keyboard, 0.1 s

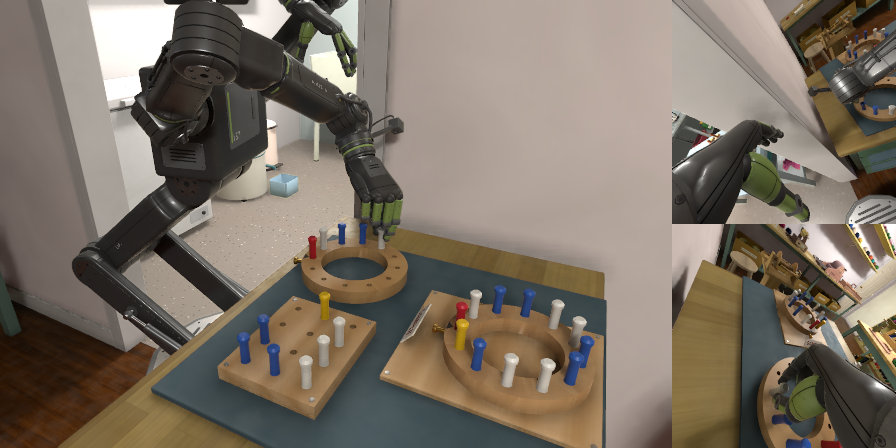R 85 378 764, 1 100 -3, 49 -3 -87, 4, tips 14 33 124, 16 59 125, 7 45 63, -10 43 56, -22 42 51. L -28 132 1052, 0 100 0, -96 0 26, 96, tips 15 12 123, 21 -106 124, 4 -106 125, -13 -107 122, -28 -104 102. Camera 441, 0 43 90, 100 0 0

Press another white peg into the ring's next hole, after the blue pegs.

R> a1 r13 s1 q1 z4
